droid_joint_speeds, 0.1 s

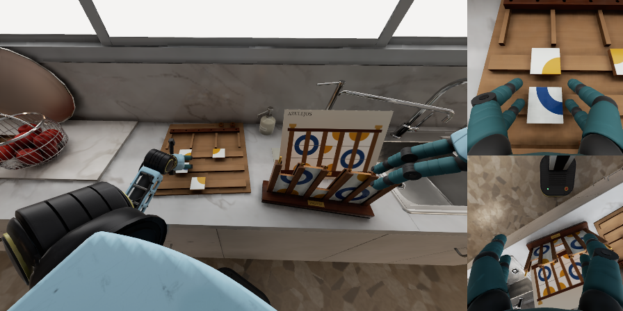R joints -37 136 68 110 -51 94 150, 380 -158 1307, 0 0 -100, 0 100 0, 112, tips 19 -66 131, 19 66 131, -19 66 131, -19 -66 131. L joints -28 18 29 127 14 -71 113, 376 480 971, 51 34 -79, 55 -83 0, 67, tips 18 42 131, 19 -41 131, -19 -41 131, -19 41 131. Torso joints 834. Base. Head 32 49. Camera 119 42 1532, 56 35 -75, 52 -85 0

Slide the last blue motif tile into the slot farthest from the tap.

[-0.01, 0.01, 0.00, -0.01, 0.00, 0.00, 0.00, 0.00, 0.000, 0.000, 0.000, 0.000, 0.000, 0.000, 0.000, 0.000, 0.000, 0.000, 0.000, 0.000, 0.01, 0.00, 0.00, -0.01, 0.00, 0.00, -0.01, 0.40, 0.000, 0.000, 0.000, 0.000, 0.000, 0.000, 0.000, 0.000, 0.000, 0.000, 0.000, 0.000, 0.000, 0.000, 0.000, 0.00, 0.00, 0.00]
